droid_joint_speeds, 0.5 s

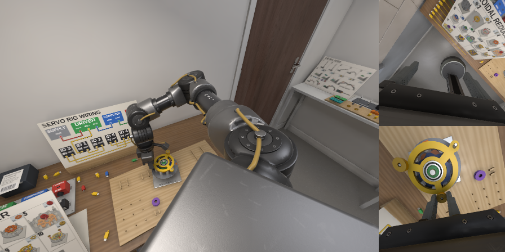R joints 80 49 -102 105 -72 -11 102, 465 -347 126, 0 0 -100, -67 74 0, 23. L joints 131 40 -122 97 -83 30 139, 521 359 445, 0 0 -100, 0 -100 0, 110. Torso joints 853. Base. Head -60 42. Camera 92 -72 756, 37 -64 -67, -87 -50 0

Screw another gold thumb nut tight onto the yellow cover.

[0.00, 0.00, 0.00, 0.00, 0.00, 0.00, 0.00, 0.65, 0.00, 0.00, 0.00, 0.00, 0.00, 0.00, 0.00, 0.00, 0.000, 0.000, 0.000, 0.000, 0.00, 0.00]
